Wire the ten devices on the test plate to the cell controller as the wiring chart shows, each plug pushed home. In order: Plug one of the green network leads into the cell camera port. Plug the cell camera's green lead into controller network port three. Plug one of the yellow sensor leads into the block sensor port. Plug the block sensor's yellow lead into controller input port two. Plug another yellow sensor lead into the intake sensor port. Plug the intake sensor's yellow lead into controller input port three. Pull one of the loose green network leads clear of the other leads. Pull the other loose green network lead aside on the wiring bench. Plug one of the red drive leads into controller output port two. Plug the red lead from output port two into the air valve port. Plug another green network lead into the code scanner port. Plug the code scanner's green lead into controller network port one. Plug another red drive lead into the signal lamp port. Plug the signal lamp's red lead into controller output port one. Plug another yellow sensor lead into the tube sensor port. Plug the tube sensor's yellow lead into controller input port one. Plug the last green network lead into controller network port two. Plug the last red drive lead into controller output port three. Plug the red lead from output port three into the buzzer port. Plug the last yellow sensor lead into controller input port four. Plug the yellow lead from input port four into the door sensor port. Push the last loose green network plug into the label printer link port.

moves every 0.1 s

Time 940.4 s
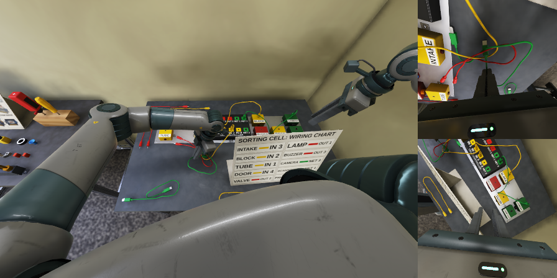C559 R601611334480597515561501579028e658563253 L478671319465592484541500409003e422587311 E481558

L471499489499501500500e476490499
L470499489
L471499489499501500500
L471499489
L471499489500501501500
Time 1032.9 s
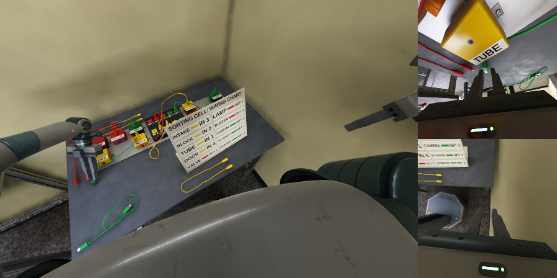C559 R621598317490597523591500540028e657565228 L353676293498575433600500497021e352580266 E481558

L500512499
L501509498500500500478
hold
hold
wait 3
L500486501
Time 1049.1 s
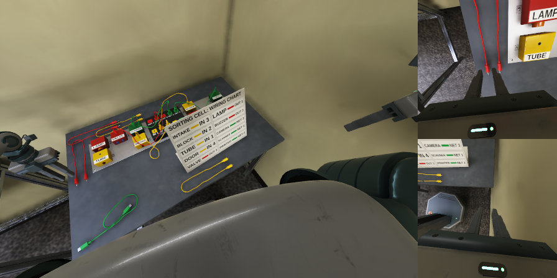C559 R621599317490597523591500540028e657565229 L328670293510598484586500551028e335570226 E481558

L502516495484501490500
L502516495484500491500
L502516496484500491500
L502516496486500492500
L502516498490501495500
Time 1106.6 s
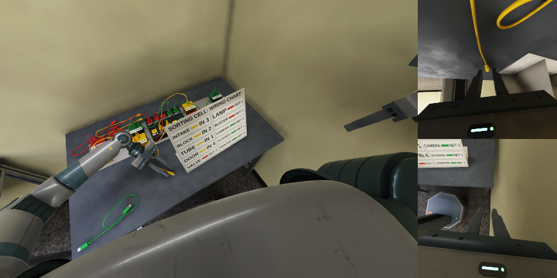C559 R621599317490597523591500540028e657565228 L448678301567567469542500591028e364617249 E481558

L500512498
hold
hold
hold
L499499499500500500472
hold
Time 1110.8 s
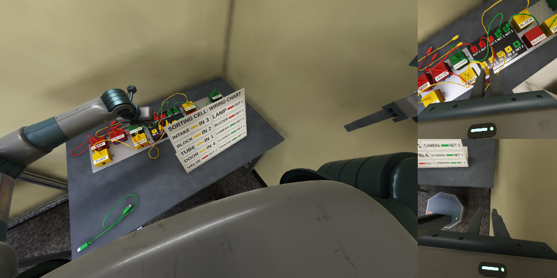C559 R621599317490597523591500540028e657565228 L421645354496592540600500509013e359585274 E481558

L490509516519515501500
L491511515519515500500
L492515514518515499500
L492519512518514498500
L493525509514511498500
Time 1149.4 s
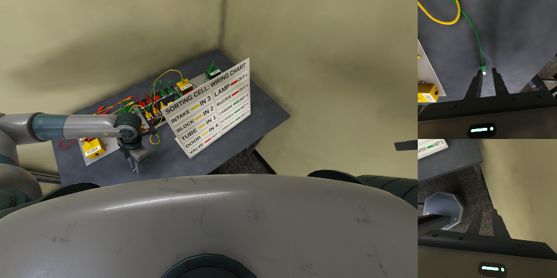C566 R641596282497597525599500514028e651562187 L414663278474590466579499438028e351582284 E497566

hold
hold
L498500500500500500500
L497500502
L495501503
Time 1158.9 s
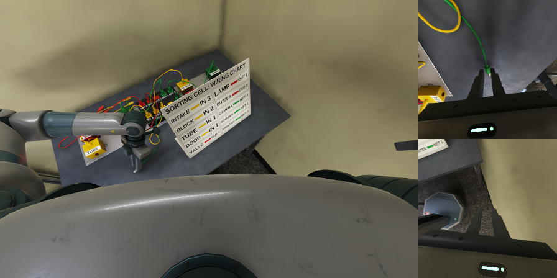C566 R641596282497597525599500514028e651562187 L413663281469588465575500433019e354584288 E497566

L502501497
L501500498
hold
hold
hold
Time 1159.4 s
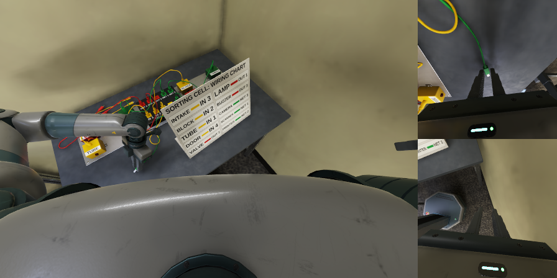C566 R641596282497597525599500514028e651562187 L414664280468588465575500433019e355584288 E497566

hold
hold
L499496499
L499493499e499493503
L499490499
L500490499501500500491
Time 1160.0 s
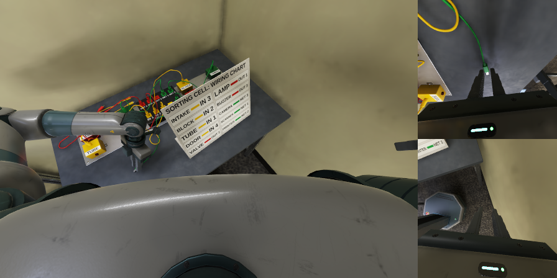C566 R641596282497597525599500514028e651562187 L414662280469588465575500433019e354583289 E497566

L500493498504499505500
L500496498509498510500e515505517
L500499498513498514500e525506528
L500499498515498516500e531505534
L500499498515498517500e536506537
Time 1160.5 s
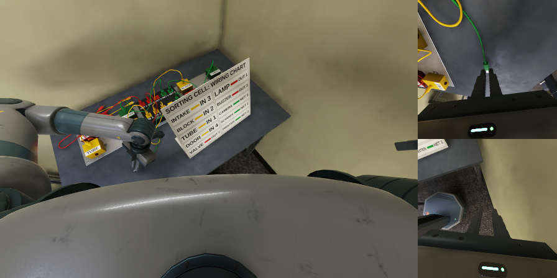C566 R641596282497597525599500514028e651562187 L414660280455586477574522437010e361584296 E497566

L500499498514497517500e540508537
L500500498514497516500e545510535
L500500497514497515500e544510532
L500499498510498511500
hold
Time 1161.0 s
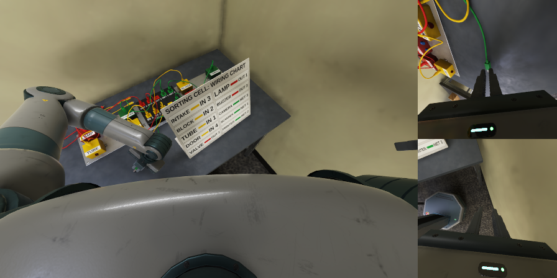C566 R641596282497597525599500514028e651562187 L414660279438578491569549446010e377587310 E497566

L499499499502500502500
hold
L499500499
hold
hold
L498504498e502497503
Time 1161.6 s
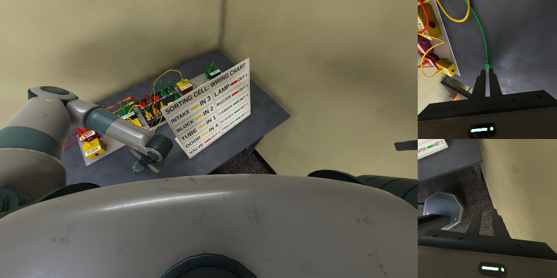C566 R641596282497597525599500514028e651562187 L414660279437577491568550447010e379588311 E497566

L497508498e503496504
L497510498e505495506
L498509499e505495506
L498506500e505493507
Le505490508
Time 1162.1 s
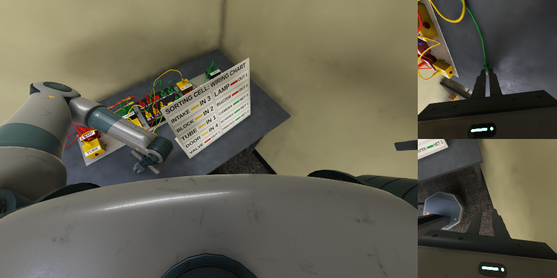C566 R641596282497597525599500514028e651562187 L414664279437577491568550447010e381586313 E497566

L498501501e505489508
Le505491507
L498501500
L498502500
hold
hold
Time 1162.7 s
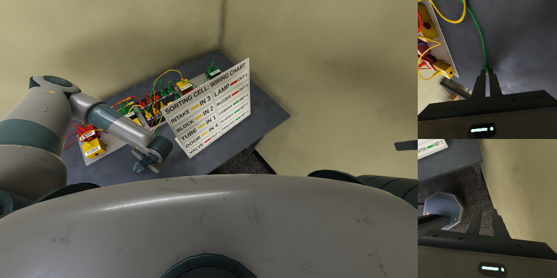C566 R640596282497597525599500514028e651562187 L413664279437577491568550447011e382583316 E497566

hold
L498501500497500496500
L498500500494500492500
L496500501490500487500
L496500501488500484500
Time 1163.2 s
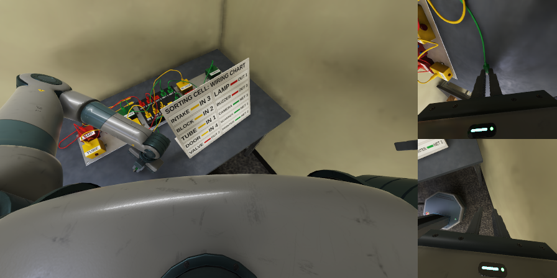C566 R640596282497597525599500514028e651562187 L413664279442581487571542444010e377579314 E497566

L495500501486500482500
L496500501486500481500e457469471
L495500501486500481500
L496501501485500481500
L496501501485500481500
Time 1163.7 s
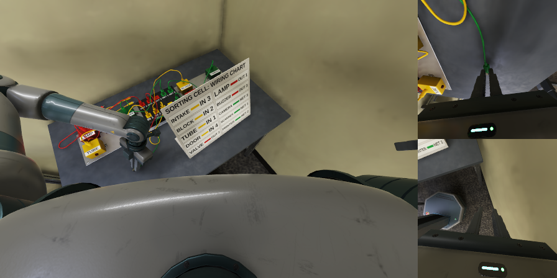C566 R641596282497597525599500514028e651562187 L412663280465588469578510438011e359566302 E497566

L495501502485500481500
L495502502486499481500
L495502502486499481500
L496502501486500481500
L496503501486500481500
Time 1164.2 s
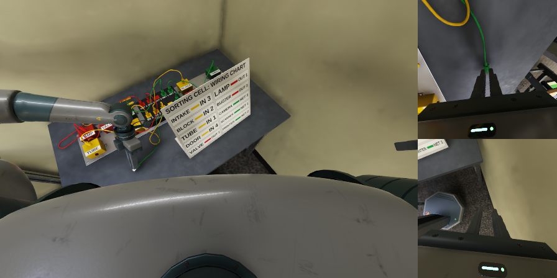C566 R641596282497597525599500514028e651562187 L411663282489586450576475441011e349562290 E497566

L496503501486500481500
L496503501486500481500
L496503501487500482500
L497503501488500483500
L498502501492500488500e501506500
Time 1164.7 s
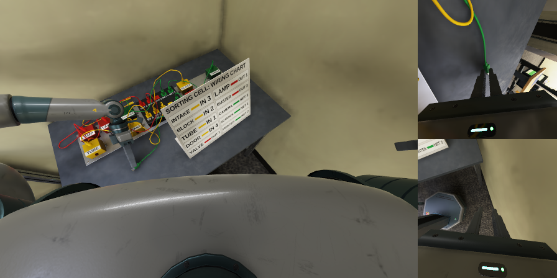C566 R641596282497597525599500514028e651562187 L409664283511573433565443449011e347565286 E497566

hold
L499501499
hold
hold
L500500499
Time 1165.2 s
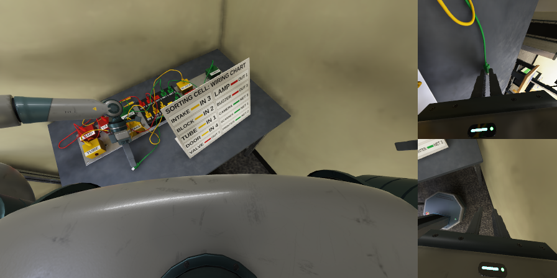C566 R641596282497597525599500514028e651562187 L409664283515570430562438451011e347565286 E497566

L499498501
L499493504
L499488507501499501518
L500486506503497505500
L501488503506495510500
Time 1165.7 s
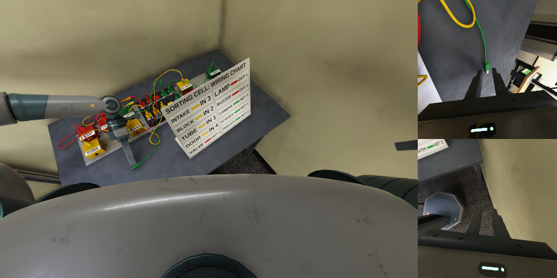C566 R641596282497597525599500514028e651562187 L409660285514572432565441451028e347563286 E497566

L502489500509494513500
L503491499510493515500
L504491499511493515500
L504491500510493515500
L504491500510493515500
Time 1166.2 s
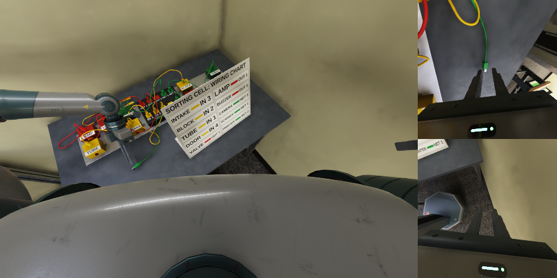C566 R641596282497597525599500514028e651562187 L410656285503583444580464452028e345558284 E497566

L503491500510492516500e503488508
L503491500511492516500
L503491500511493515500
L504491500510493515500
L503492499509493514500
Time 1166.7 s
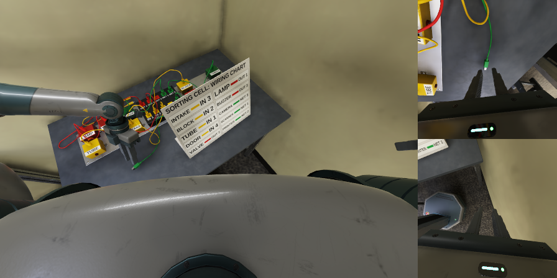C566 R641596282497597525599500514028e651562187 L412653286489590457590491458028e347555288 E497566

L502495500507495510500
L501497500
hold
hold
hold
hold
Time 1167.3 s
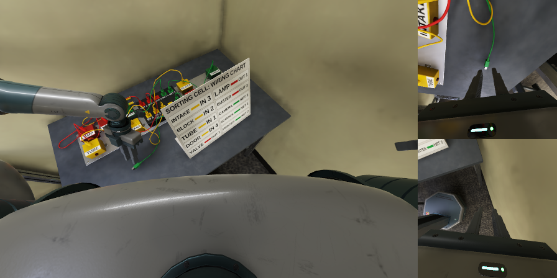C566 R641596282497597525599500514028e651562187 L412652286484591461592499461028e349554291 E497566

L499505497496502502500
L499511495492504504500
L498518494488506506500
L498520495485507507500
L498521496484507508500
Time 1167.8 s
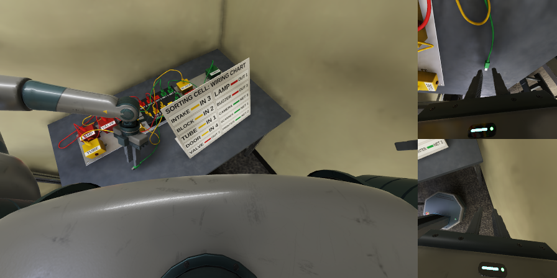C566 R641596282497597525599500514028e651562187 L412658284475583450589499455028e356559299 E497566

L499521496485507508500
L499520497490505506500
L500519498
L499513498
L499507499
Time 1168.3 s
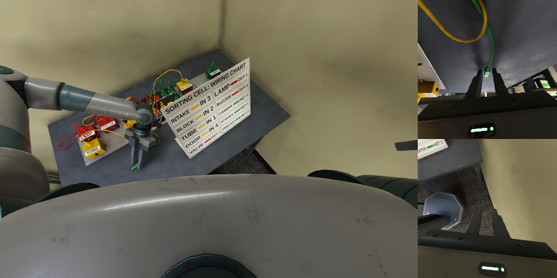C566 R641596282497597525599500514028e651562187 L412665283467574442586500450028e366567308 E497566

L499502499500500500500e504500503
hold
hold
L499500499500500500472
L499500499
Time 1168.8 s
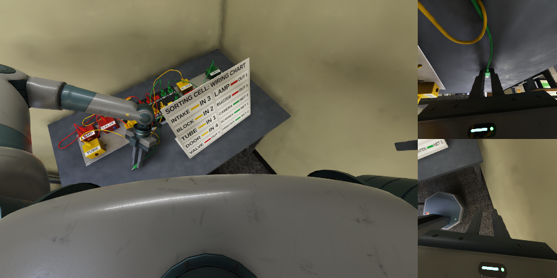C566 R641596282497597525599500514028e651562187 L412666283466574442586500450014e366567309 E497566

hold
hold
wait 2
L501489496500496500500
L502480493500491500500
L505478486501484500500
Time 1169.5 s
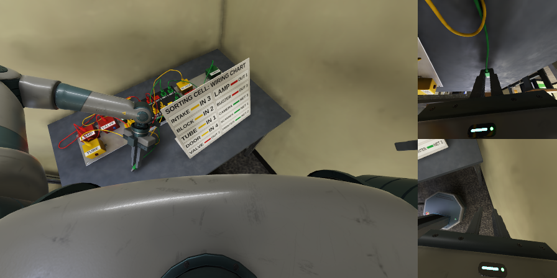C566 R641596282497597525599500514028e651562187 L412662282470574440589500455013e365565307 E497566

L507483480500480500500
L509491475500477500500
L510497473499477499500
L510503473500476499500
L509509476500477500500
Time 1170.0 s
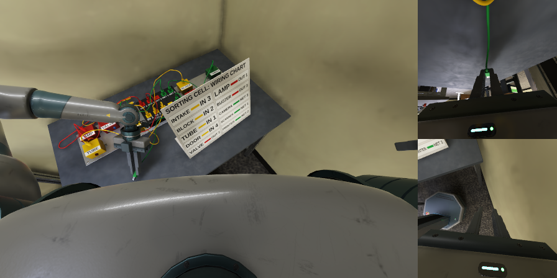C566 R641596282497597525599500514028e651562187 L416660272491574434599500487013e355564297 E497566

L506515482500482500500e487506481
L503519489500488500500
L501515495
L501509498500498500510
L500503499500499500506
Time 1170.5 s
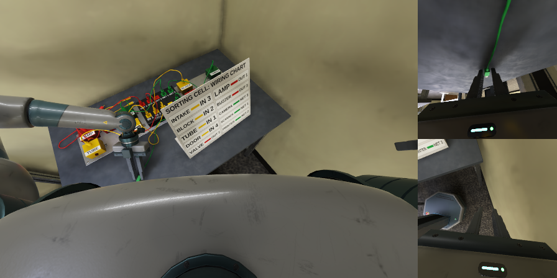C566 R641596282497597525599500514028e651562187 L418666268501574433600500501023e351567291 E497566

hold
hold
hold
hold
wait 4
L500486499501500500509
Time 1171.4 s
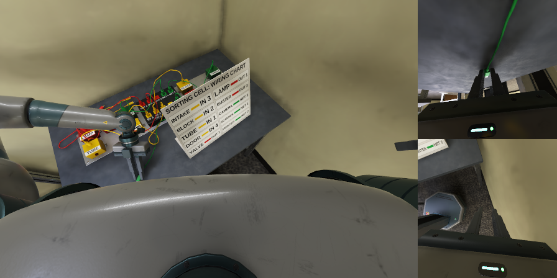C566 R641596282497597525599500514028e651562187 L418666268501574433600500501019e351567291 E497566

L500471500
L498453501501496500500
L496444503501492500500
L493445507501486500500
L490452510501482500500
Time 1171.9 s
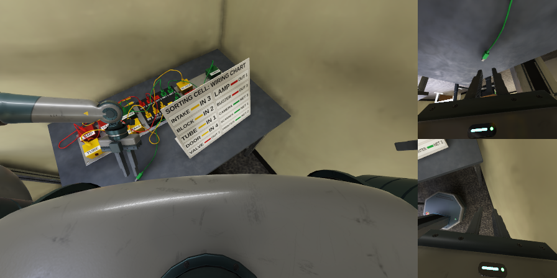C566 R641596282497597525599500514028e651562187 L417648270506576435600500509028e344557283 E497566

L486460515501479500500
L483467519502477500500e479479454
L480473523502477500500e482484455
L478478526502477501500
L477483528501477501500
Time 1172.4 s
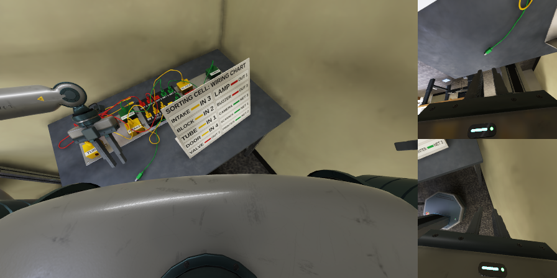C566 R641596282497597525599500514028e651562187 L410634279526578443591499541028e335549263 E497566

L476487529502477501500
L475490530502478501500
L474493530502478502500
L474495531502478502500
L474496531502477502500
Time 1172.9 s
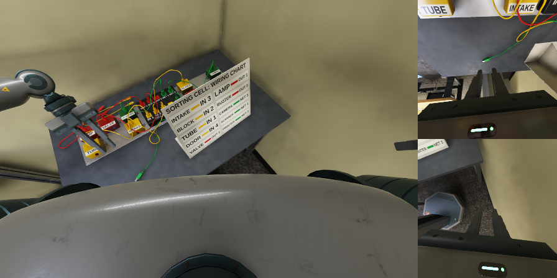C566 R641596282497597525599500514028e651562187 L399630292542579456573500569028e332549251 E497566

L474497531502477502500
L474498531502477502500
L474499531502478503500
L474499531501478503500
L475498531501477503500
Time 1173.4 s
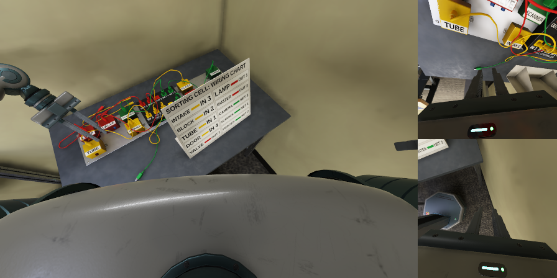C566 R641596282497597525599500514028e651562187 L388629306551582474546500589028e332549246 E497566

L475498531501477503500
L475498531501477503500
L474498531501477503500
L474498531501477503500
L474498531501477503500
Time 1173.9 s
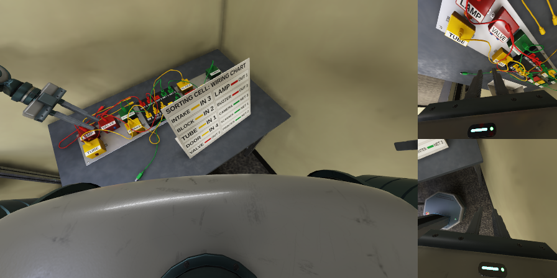C566 R641596282497597525599500514028e651562187 L377629319554584492513500599028e331549244 E497566

L475498532501477503500
L475498531501477503500
L475498531500478503500
L474498531500478503500
Re500500499 L474498532500477503500e501496506
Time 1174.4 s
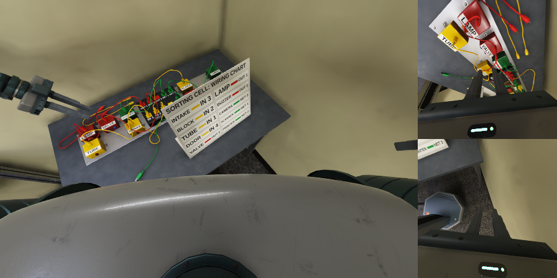C566 R641596282497597525599500514028e651562187 L366628333550586510480500598028e331549245 E497566

L474498531500477503500e501496507
L475499531500477502500e501496509
L475500531500477502500
L475503531499477503500
L475505530499477503500
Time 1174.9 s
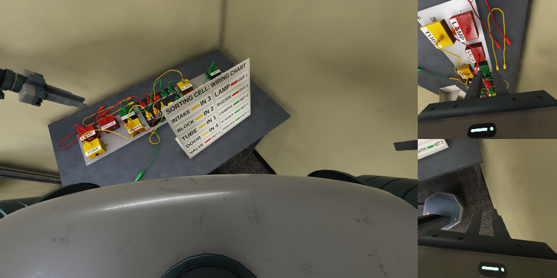C566 R641596282497597525599500514028e651562187 L355629347541588525448500586028e332547249 E497566

L475508530499477503500
L476511529499477502500
L477516528499477502500
L479522525499478502500
L482533521498479502500
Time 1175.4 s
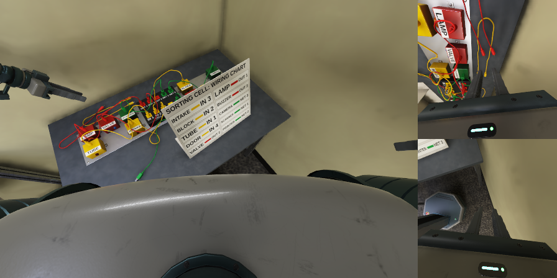C566 R641596282497597525599500514028e651562187 L345635360529589534423500563028e334548256 E497566

L486542518499480502500e506505524
L490544512499485502500
L494539507
L497525502
hold
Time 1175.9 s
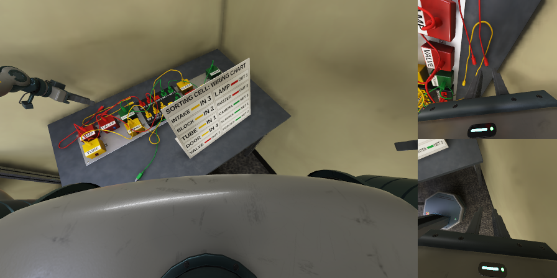C566 R641596282497597525599500514028e651562187 L341651365520591537412500548028e336551265 E497566

hold
hold
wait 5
L501498499
hold
hold
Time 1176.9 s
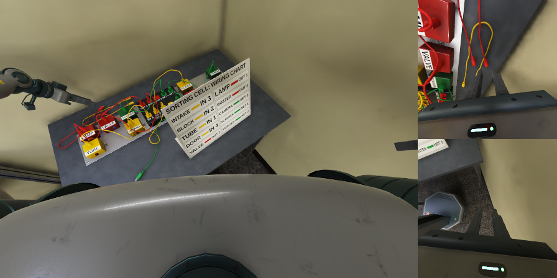C566 R641596282497597525599500514028e651562187 L341652365520591537412500548028e336551265 E497566

hold
L502503500503499498496
L503507501507498496500
L504511502512498493500
L504512503515497492500
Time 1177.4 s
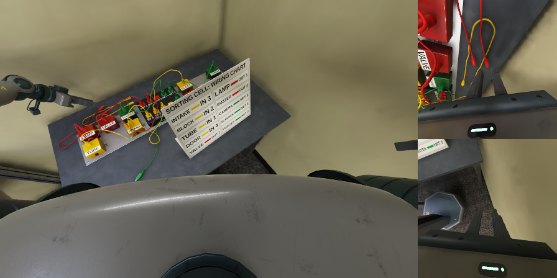C566 R641596282497597525599500514028e651562187 L342655366524586545411500546024e336553263 E497566

L503513502517497491500
L503513501517497491500
L501514500517497492500
L499513500515497493500
L499514499511497496500
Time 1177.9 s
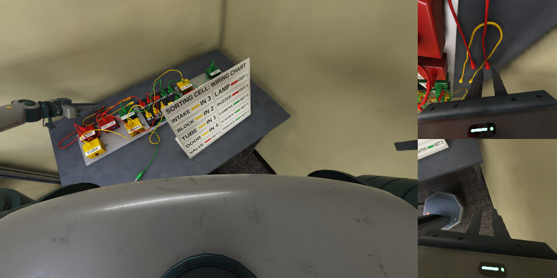C566 R641596282497597525599500514028e651562187 L343661367531570565409501542024e335563256 E497566

L499514500
L500511500503499499500
hold
L501501499
hold
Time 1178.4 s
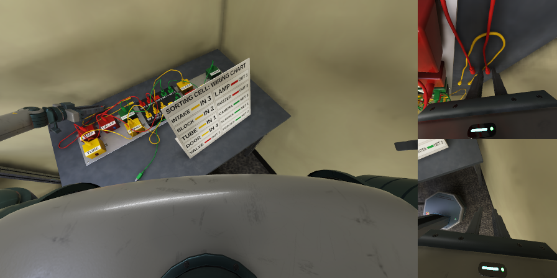C566 R641596282497597525599500514028e651562187 L343665367531567568409500541024e335568255 E497566

hold
L500498499500500500476
hold
hold
hold
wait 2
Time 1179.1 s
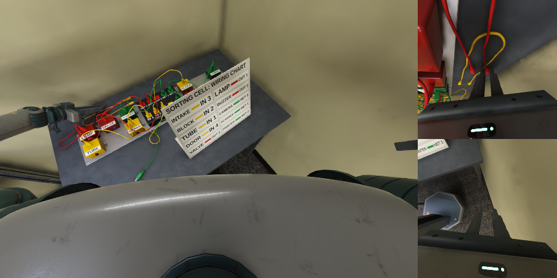C566 R641596282497597525599500514028e651562187 L343665367531567568409501541014e335568255 E497566

L502485500499501501500
L504470500498503501500
L506458500495508503500
L507456500491513505500e498476503
L507459500488516507500
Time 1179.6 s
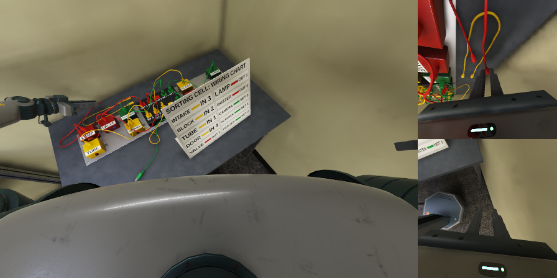C566 R641596282497597525599500514028e651562187 L345653367534571562412500548014e334561254 E497566

L507464500486516509500
L509468501487517509500
L512469501487517510500
L517471501488517511500
L520473502489517511500
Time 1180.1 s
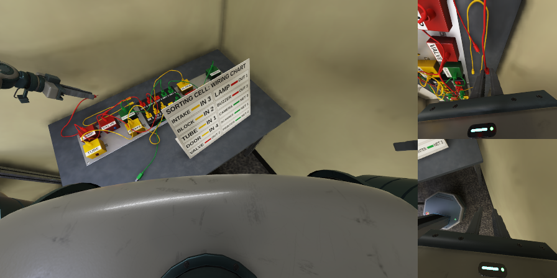C566 R641597282497597525599500514028e651562187 L349640367536585538427500568014e336554262 E497566

L523475503489517512500
L525477503490517512500
L527480503490517513500
Re501500501 L529484503491518513500e515483534
L530486504492518513500
